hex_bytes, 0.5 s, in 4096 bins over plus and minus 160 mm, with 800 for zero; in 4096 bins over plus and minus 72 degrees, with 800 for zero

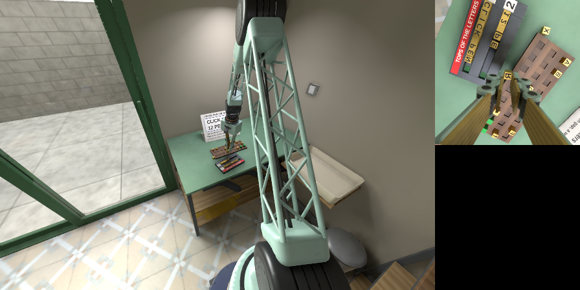R 91 718 830, 0 100 3, -77 -2 64, 13. Base. Camera 804, 0 64 77, 100 0 0

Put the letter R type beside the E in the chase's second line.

98060C9167FF809995FFF800800800
